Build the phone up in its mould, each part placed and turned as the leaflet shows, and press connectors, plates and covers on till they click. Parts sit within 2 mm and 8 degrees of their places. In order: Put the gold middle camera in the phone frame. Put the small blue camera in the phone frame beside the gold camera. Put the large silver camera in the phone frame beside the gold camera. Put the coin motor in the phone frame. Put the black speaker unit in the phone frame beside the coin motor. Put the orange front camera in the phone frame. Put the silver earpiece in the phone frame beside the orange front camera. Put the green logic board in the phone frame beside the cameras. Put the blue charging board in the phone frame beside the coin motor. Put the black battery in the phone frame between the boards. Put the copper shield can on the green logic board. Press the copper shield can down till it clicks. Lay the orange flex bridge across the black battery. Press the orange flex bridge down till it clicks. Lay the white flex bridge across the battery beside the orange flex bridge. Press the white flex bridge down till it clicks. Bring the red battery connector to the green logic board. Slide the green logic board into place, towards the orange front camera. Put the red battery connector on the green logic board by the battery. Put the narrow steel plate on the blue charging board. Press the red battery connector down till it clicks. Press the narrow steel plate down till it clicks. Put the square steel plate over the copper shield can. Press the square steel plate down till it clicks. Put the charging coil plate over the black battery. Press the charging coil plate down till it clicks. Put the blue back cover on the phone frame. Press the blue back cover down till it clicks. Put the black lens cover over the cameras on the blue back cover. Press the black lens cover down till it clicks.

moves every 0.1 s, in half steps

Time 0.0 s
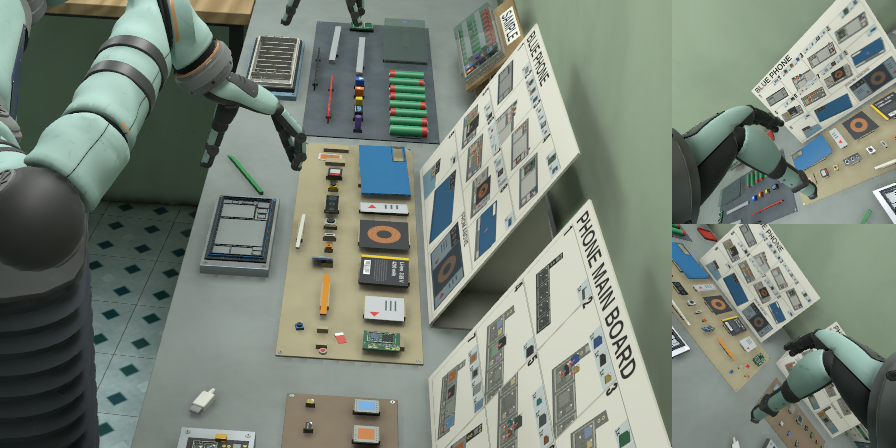C530 R483644535500600500599500515080t513490603i518589604m503590605e439623464 L502636625500600500401500485080t513510603i518411604m503410605e448617685

R498496502 L498498502
R496490501e492480501 L496490501e488472502
R494476501e476452498 L494474501e469426503
R494464499500500498500e478444498 L492462501500500498500e464412500
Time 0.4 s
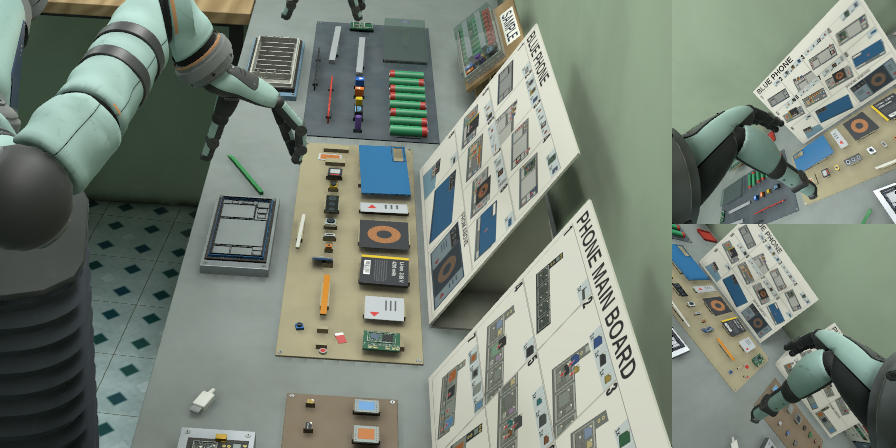C530 R483641535500600500599500514080t513490603i518589604m503590605e436618463 L502632625500600501401500485080t513510603i518411604m503410605e445608685

R494466501e488454500 L494464501e470426495
R498482502500500500500e498472502 L500482502e481450495
R504498503e504492503 L504500503e492482497
Le498498500
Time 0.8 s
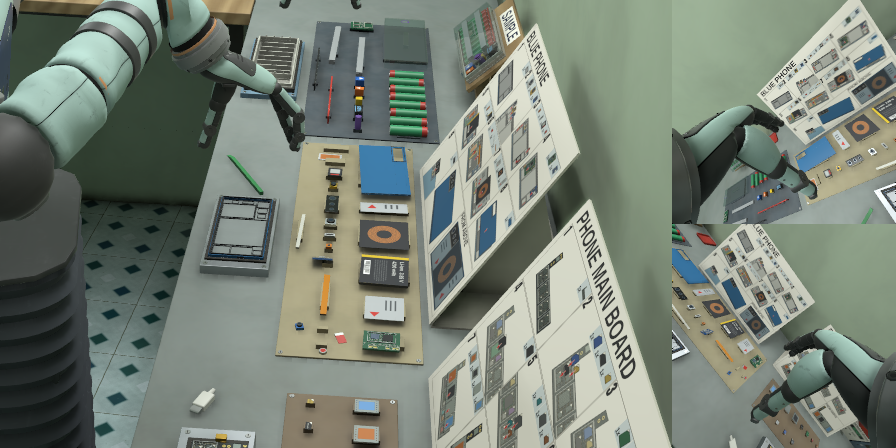C530 R483638535500600500599500515080t513490603i518589604m503590605e434611464 L502630625500600501401500485080t513510603i518411604m503410605e440597685

hold
hold
L492494501500500500500
B501503494
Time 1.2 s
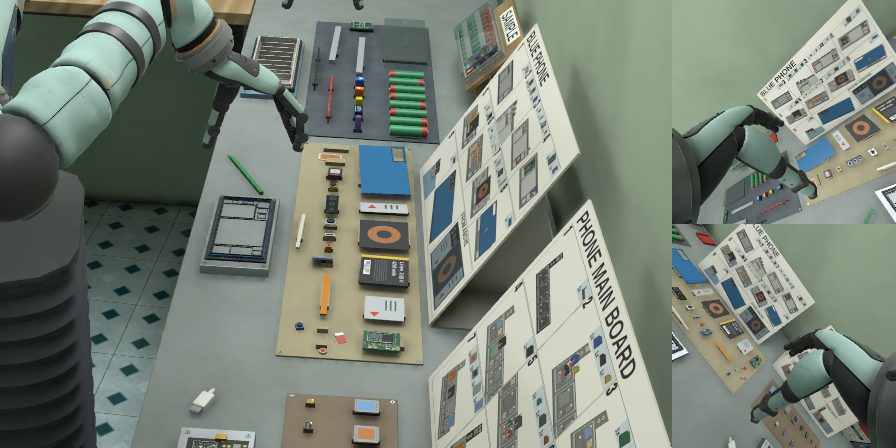C530 R483638535500600500599500514080t513490603i518589604m503590605e434611463 L502629625500600500401500486080t513510603i518411604m503410605e440596685

B504511479
R499498504 B509520462
B512525451
R502496511 B512526450
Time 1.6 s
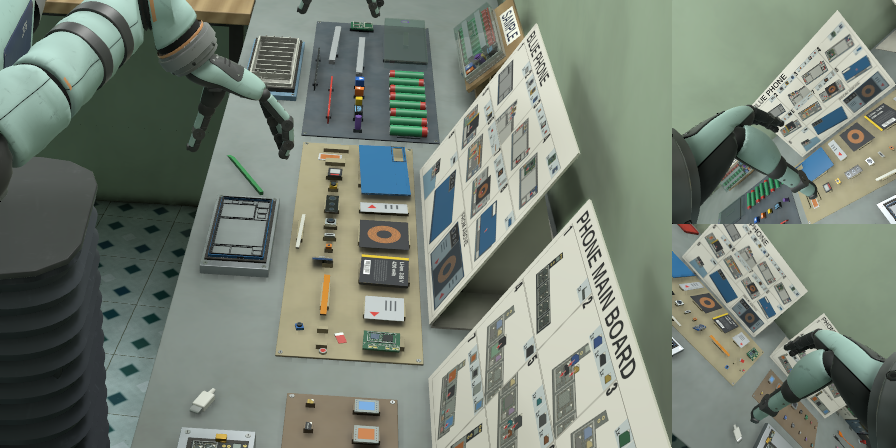C530 R480638532500600500600500502080t513490603i518589604m503590605e424611466 L510630619500600500400500498080t513510603i518411604m503410605e452597686

L499498504 B510523457
B506515472
hold
hold
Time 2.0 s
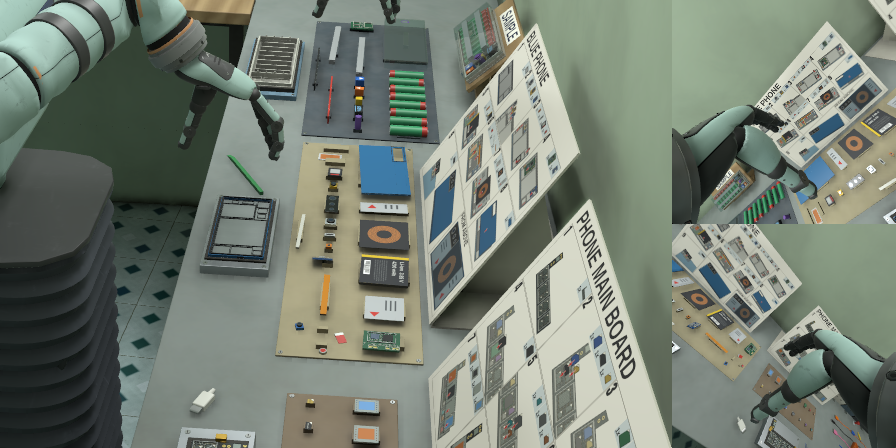C530 R477638531500600500600500495080t513490603i518589604m503590605e414611469 L513630615500600500400500505080t513510603i518411604m503410605e463596685

hold
hold
hold
hold
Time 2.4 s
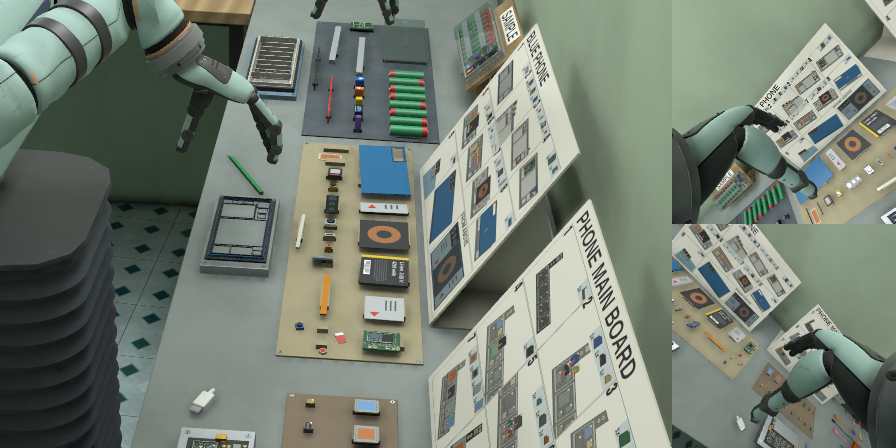C530 R477638530500600500600500496080t513490603i518589604m503590605e415611469 L513629614500600501400500504080t513510603i518411604m503410605e463597685

hold
hold
hold
hold
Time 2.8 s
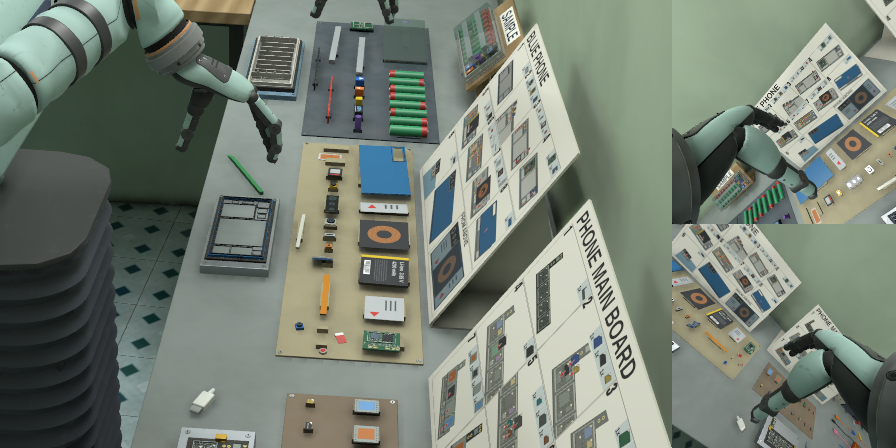C530 R477638530500600500600500496080t513490603i518589604m503590605e414611469 L513629615500600500400500504080t513510603i518411604m503410605e462596685

hold
Li499500500m500511500
Li497500500m500533492
Li496500500m501547473
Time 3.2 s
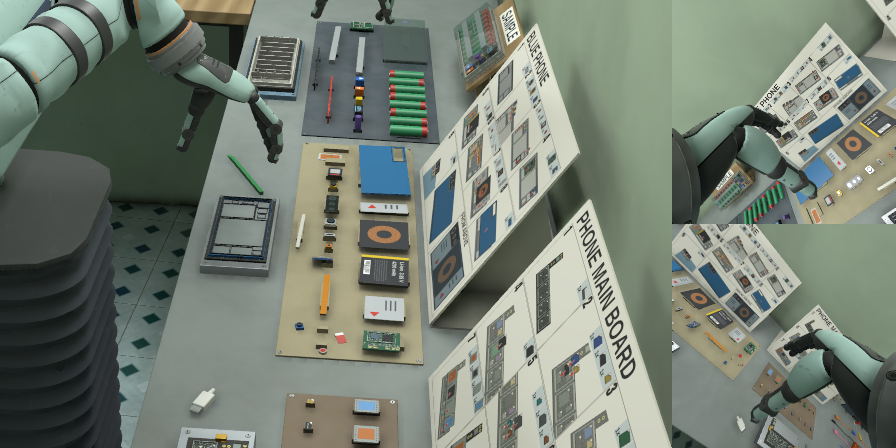C530 R477638530500600500600500496080t513490603i518589604m503590605e415611469 L513630615500600500400500504075t513510603i516411604m503434601e462597685

Li496500500m502539461
Lm502519467
hold
Lm500501494
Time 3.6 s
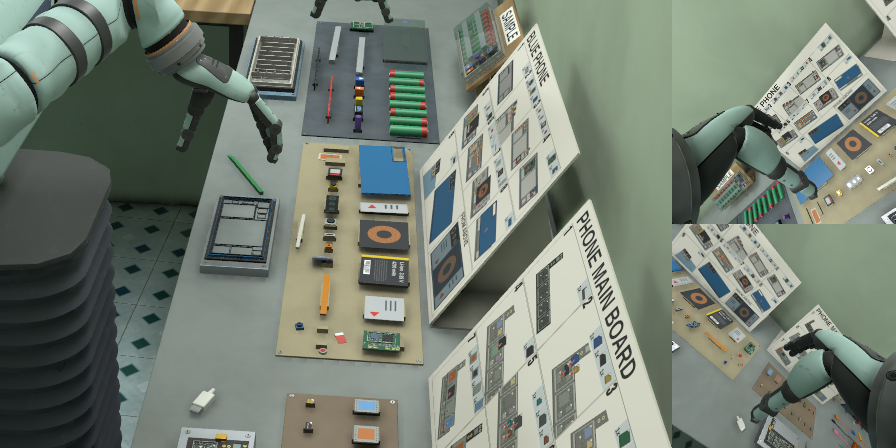C530 R477638530500600500600500496080t513490603i518589604m503590605e414611469 L513629615500600500400500504060t513511603i513412604m505463565e462596685

hold
hold
Ri499500500m500489500
Ri497500500m500467492
Ri496500500m501453473
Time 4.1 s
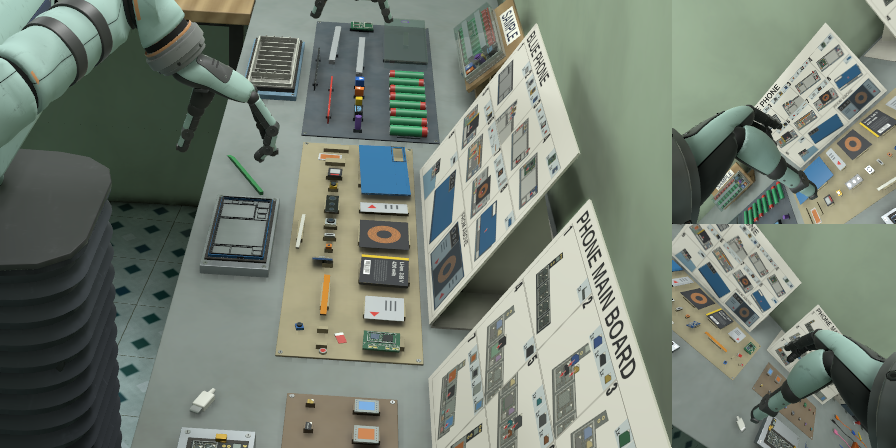C530 R477638530500600500600500496080t513490603i517589604m503575604e414611469 L513629615500600500400500504060t513511603i513412604m505463563e462596685

Ri496500500m502461461
Rm502481467
hold
Rm500499494
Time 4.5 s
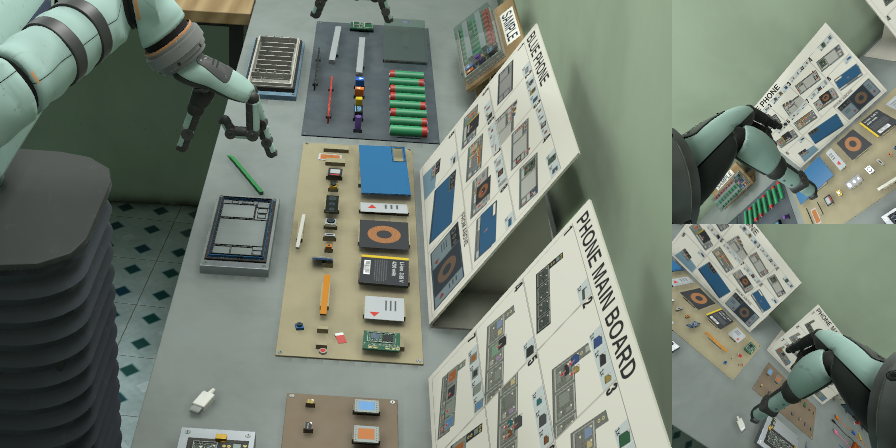C530 R477638530500600500600500496060t513489603i513588604m505537565e414611469 L513629615500600500400500504060t513511603i513412604m505463563e462596685

hold
hold
R502496502498498498500
R508494501497494493500
R514494502494490489500
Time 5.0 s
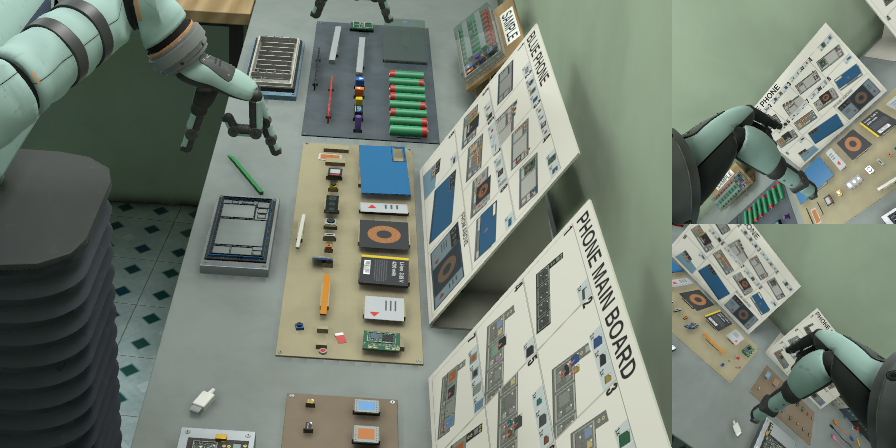C530 R479638530503600498600497499060t513489603i513588604m505537563e415611469 L513629615500600500400500504060t513511603i513412604m505463563e462596685

R520492503490488486500e506498501
R528488502487482482500e506496503
R536482504482476475500e504500501
R539480506476472470500e506500501
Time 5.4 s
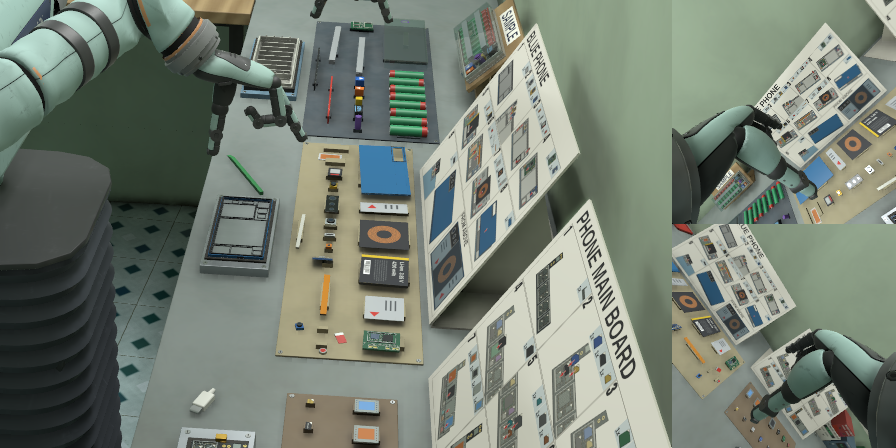C530 R485636530517598490598484512060t513489603i513588604m505537563e416611470 L513630615500600500400500504060t513511603i513412604m505463563e462597685

R543474507471468465500e506500501
R547468510466464460500e506500501
R549464512457460455500e506500501
R546458517449456449500e506500503
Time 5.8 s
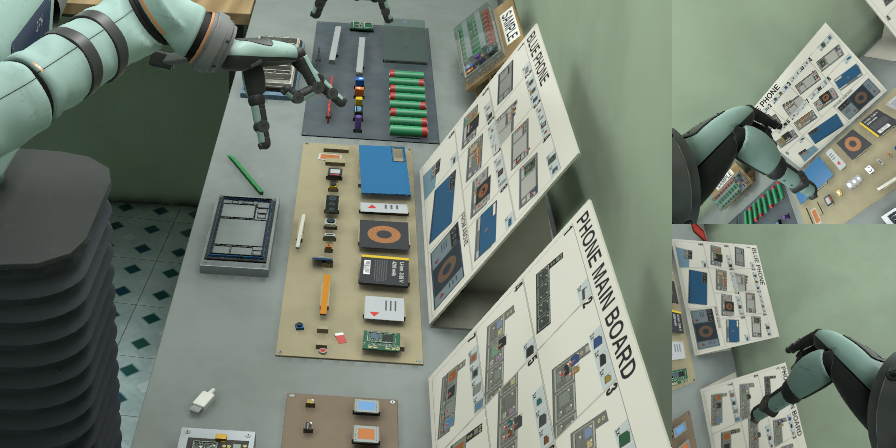C530 R499628532554580472579464550060t513489603i513587604m505537563e417610470 L513629615500600500400500504060t513511603i513412604m505463563e462596685

R543452525440454446500e508498503
R537448532431452440500e510500504
R528446543423450437500e508500501
R514448553413450433500e510498504
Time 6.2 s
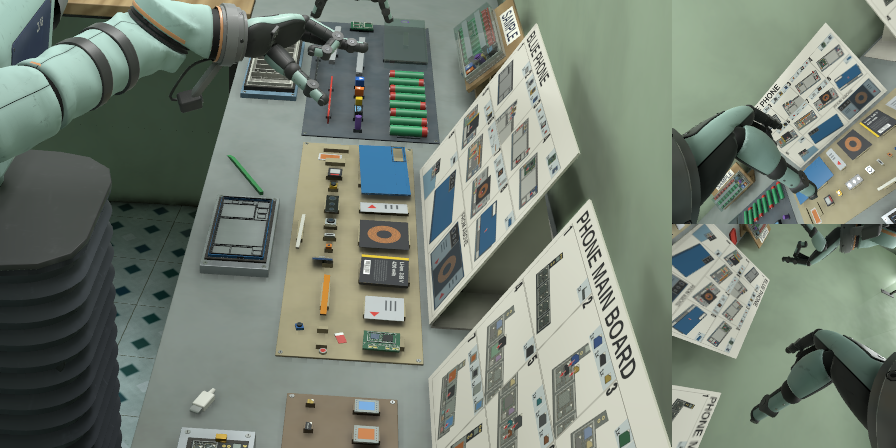C530 R508616540591529469538477590060t513489603i513587604m505537563e418610471 L513629615500600500400500504060t513511603i513412604m505463563e462596685

R500454563406450428500e510498504
R487466571401448425500e508498503
R471482578395448422500e508498503
R459502580394448418500e509496506
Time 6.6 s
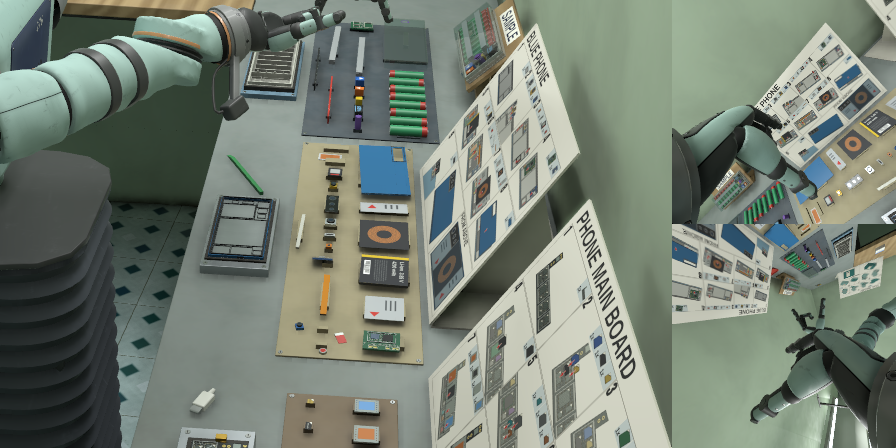C530 R504608557592463512505541591060t513489603i513587604m505537563e420609471 L513629615500600500400500504060t513511603i513412604m505463563e462596685

R447524581392448416500
R440548573392448416500
R437568563394446416500
R439586549397446421500
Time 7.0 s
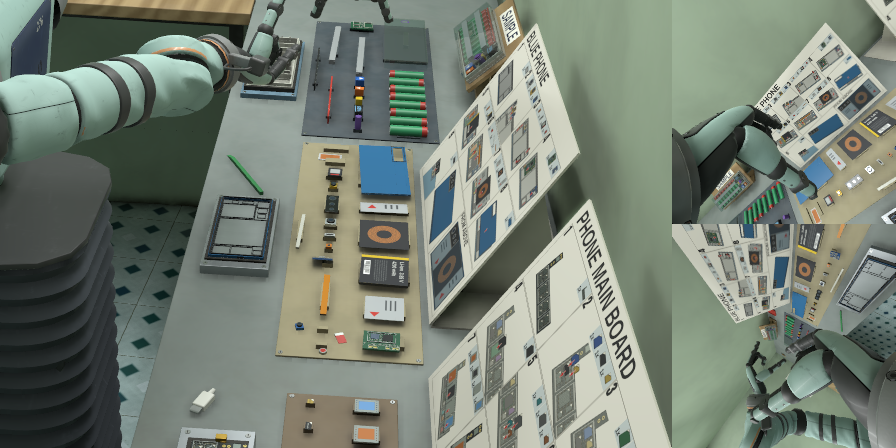C530 R490621573542455579523589538060t513489603i513587604m505537563e421608472 L513629615500600500400500504060t513511603i513412604m505463563e462596685

R447598530403446426500
R456606511406446428500e519502507
R466608495409448433500
R477606476413450437500
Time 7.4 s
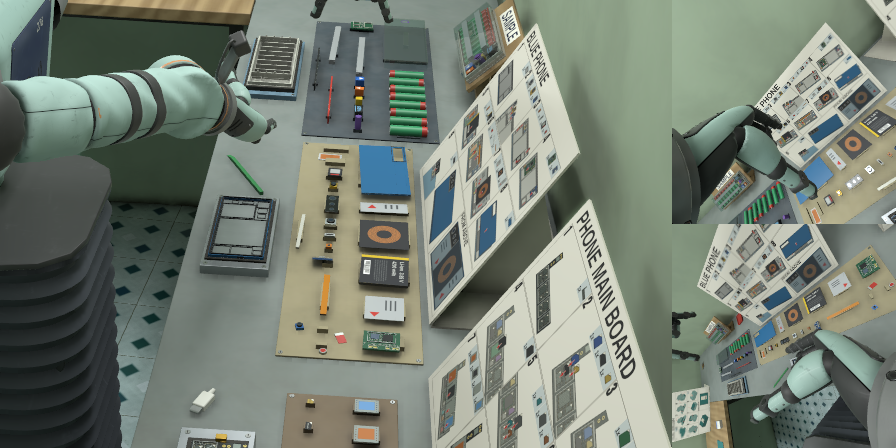C530 R480647575494512599565576495060t513489603i513587604m505537563e425606474 L513629615500600500400500504060t513511603i513412604m505463563e462597685

R486598461414450442500
R496588449417452446500
R505576442423456451500
R512562439428460458500
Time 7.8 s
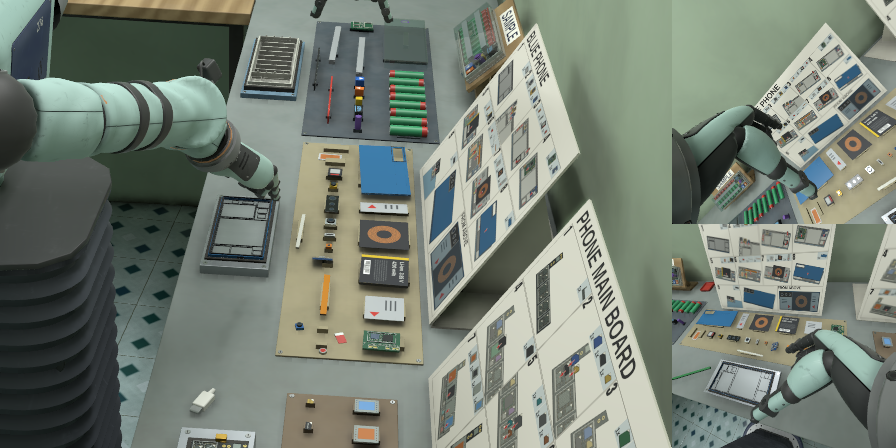C530 R479669561479571568592538489060t513489603i513587604m505537563e427606475 L513629615500600500400500504060t513511603i513412604m505463563e462596685

R518548438431464463500
R522536441439468466500
R521524447446472471500
R520514453451476474500
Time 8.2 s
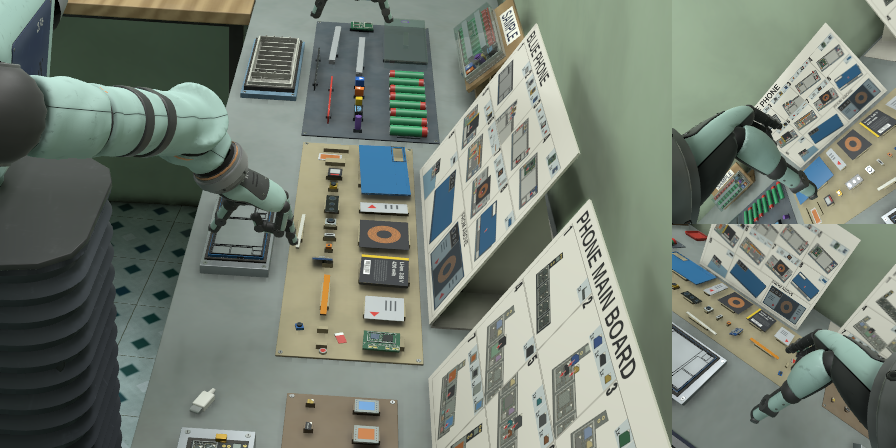C530 R485677547489596526599511501060t513489603i513587604m505537563e429604477 L513629615500600500400500504060t513511603i513412604m505463563e462596685

R518508460459480479500
R515504468468486485500
R512500476476490488500
R506498485483492491500
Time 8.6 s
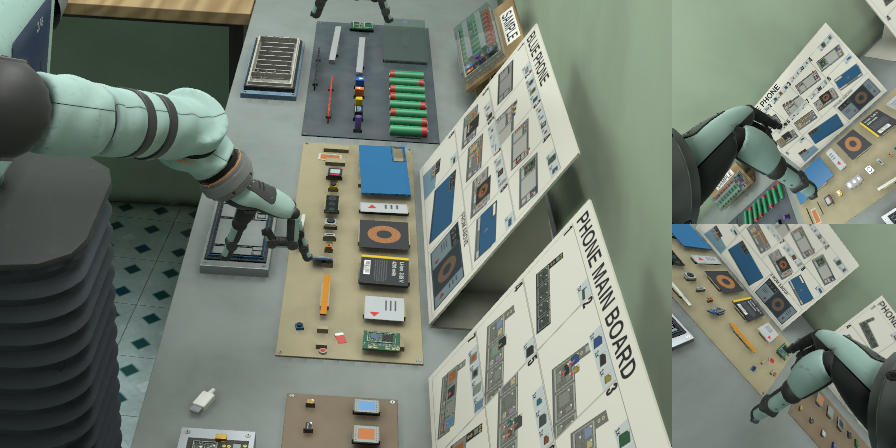C530 R489679539498600503599501510060t513489603i513587604m505537563e430603478 L513629615500600500400500504060t513511603i513412604m505463563e462596685

R501496494491496494500
R498496500
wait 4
R498496502
R495494503
